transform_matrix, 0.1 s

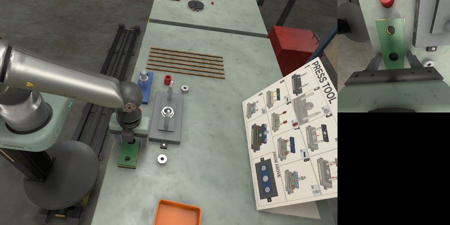R 462 -103 22, 0 0 -100, 100 0 0, 73. Base. Camera 558 -448 649, 2 61 -79, 99 9 9
matrix: 0.001 1.000 0.000 0.462 1.000 -0.001 -0.002 -0.103 -0.002 0.000 -1.000 0.022; gripper: 0.073
base: 0.000 0.000 0.000

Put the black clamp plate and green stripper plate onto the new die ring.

matrix: 0.001 1.000 0.001 0.461 1.000 -0.001 -0.002 -0.102 -0.002 0.001 -1.000 0.016
